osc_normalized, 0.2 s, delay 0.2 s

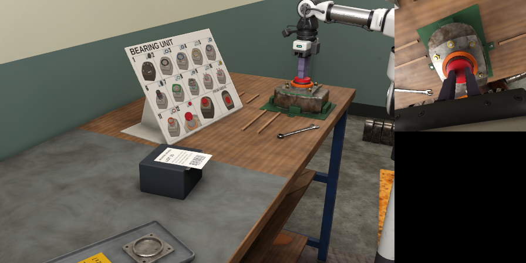R 779 -151 972, 1 0 -100, 45 -89 1, 19. Base. Camera -357 868 1360, 82 -43 -38, -47 -88 0

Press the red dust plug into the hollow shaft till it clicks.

[0.000, 0.000, 0.006, 0.000, 0.000, 0.000, 0.64, 0.000, 0.000, 0.000]
